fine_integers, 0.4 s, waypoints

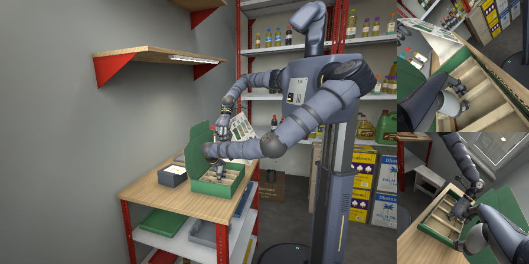R 372 -233 203, 0 0 -100, 58 82 0, 46, tips 15 16 124, 24 77 125, 6 77 125, -10 40 66, -21 39 59. L 436 -124 22, 1 -2 -100, 59 80 -2, 9, tips 15 -33 124, 23 -58 125, 7 -57 125, -10 -43 56, -22 -41 51. Base. Camera 685 857 536, -14 -96 -25, -99 16 -5
37238,-23266,20284,-9533,-29891,3,4606,1534,1603,12415,2380,7723,12510,591,7696,12535,-983,4016,6602,-2096,3893,5926,43603,-12379,2213,9780,29717,-327,916,1533,-3315,12388,2331,-5752,12524,656,-5711,12504,-1003,-4299,5589,-2176,-4149,5081,0,0,0

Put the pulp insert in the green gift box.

37449,-25731,22602,-10633,-29490,-439,4565,1543,1613,12416,2464,7649,12573,588,7702,12532,-990,4094,6616,-2147,3927,5846,43590,-12313,2490,9763,29717,-320,0,1534,-3464,12339,2331,-5710,12480,649,-5666,12458,-1015,-4325,5569,-2112,-4068,5132,18,1,-5
